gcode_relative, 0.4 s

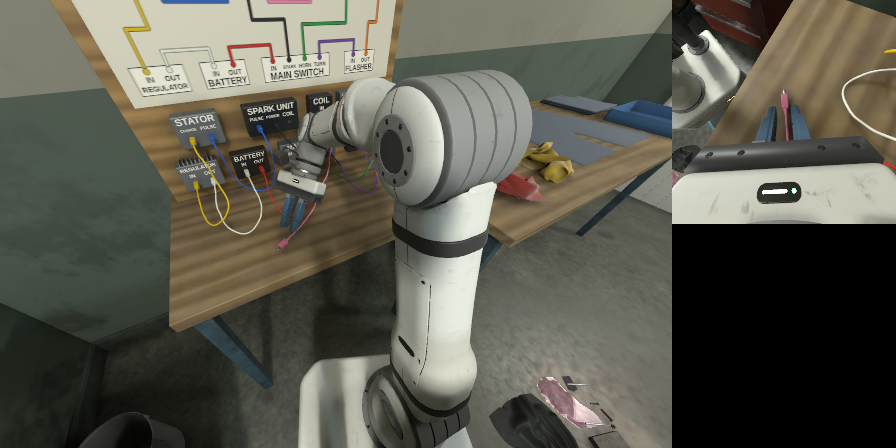R 405 230 869, -50 35 -79, 57 82 0, 20. Base. Camera 5 144 1255, 71 -5 -70, -7 -100 0

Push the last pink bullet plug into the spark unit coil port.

G91 G1 X-10.7 Y8.3 Z-18.3 A0.0 B0.0 C1.2 S19.8
